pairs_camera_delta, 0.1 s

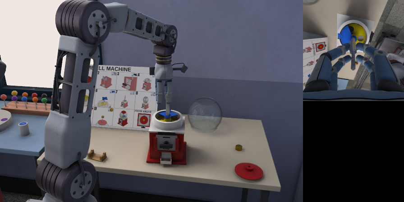R 46 -7 1177, 1 91 40, 9 40 -91, 12, tips 18 -14 146, 18 14 147, -18 14 147, -18 -14 147. Base. Camera 728, -1 -91 -41

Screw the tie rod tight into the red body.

position x=+0 y=+0 z=+0 rotation rx=+0.0 ry=+0.2 rz=+0.1 grip=-4 thumb thumb_x=+0 thumb_y=+4 thumb_z=-1 index index_x=+0 index_y=-5 index_z=-2 middle middle_x=+0 middle_y=-6 middle_z=-2 ring ring_x=+0 ring_y=+6 ring_z=-2 | base forward=+0 left=+0 turn_left=+0.0
